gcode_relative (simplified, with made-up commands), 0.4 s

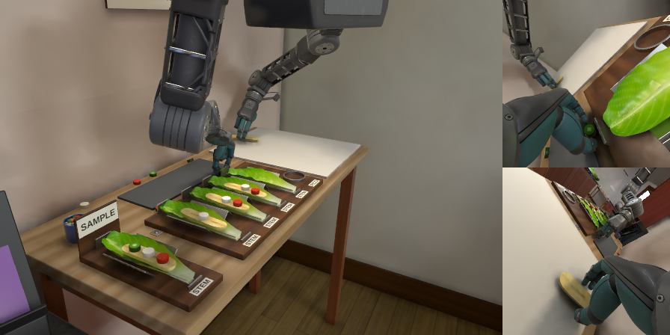R 502 -390 33, 24 11 -96, -41 91 0, 45, tips 15 17 124, 24 77 126, 6 77 125, -10 41 66. L 349 -97 22, 17 3 -98, -14 99 1, 21, tips 15 -22 125, 15 -71 125, 6 -43 74, -10 -41 66. Base. Camera -430 745 479, 57 -73 -37, -78 -62 2

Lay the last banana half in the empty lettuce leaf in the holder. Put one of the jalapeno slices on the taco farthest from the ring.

T1 G91 G1 X-0.2 Y-0.2 Z-5.1 A0.0 B0.0 C0.0 S29.2
T1 M100 (thumb) 0.0 7.2 0.1
T1 M100 (index) 0.0 -5.2 -0.3
T1 M100 (middle) 0.0 -4.5 -0.2
T1 M100 (ring) 0.0 0.0 -2.1
T2 G91 G1 X-0.1 Y0.2 Z-5.0 A0.0 B0.0 C0.0 S6.6
T2 M100 (thumb) 0.0 -7.4 0.0
T2 M100 (index) 0.1 7.1 0.4
